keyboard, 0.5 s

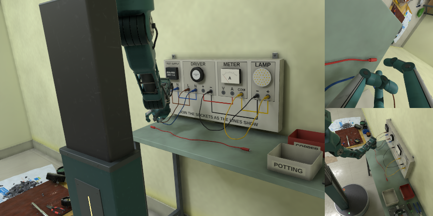R -91 459 1430, -47 70 54, -46 -72 52, 32, tips 0 29 106, 19 11 153, -19 11 152. Base. Camera 1357, -2 26 96, 100 9 0

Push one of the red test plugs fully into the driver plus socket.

> a10 f26 s3 q1 x1
